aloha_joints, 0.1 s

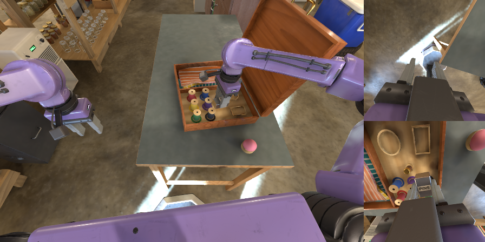R joints 111 51 69 106 -48 -99 164, 493 -213 116, 1 0 -100, -99 -13 -1, 35. L joints 156 61 33 128 -38 -93 79, 389 255 162, 0 0 -100, 2 -100 0, 46. Torso joints 681. Base. Camera 119 -8 584, 53 -6 -84, -12 -99 0
[2.714, 1.060, 0.578, 2.239, -0.658, -1.626, 1.381, 0.49, 1.941, 0.898, 1.210, 1.851, -0.840, -1.733, 2.868, 0.37, 0.681, 0.000, 0.000, 0.000]

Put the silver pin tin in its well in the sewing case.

[2.715, 1.062, 0.577, 2.239, -0.658, -1.628, 1.381, 0.49, 1.967, 0.990, 1.178, 1.856, -0.845, -1.748, 2.897, 0.32, 0.681, 0.000, 0.000, 0.000]
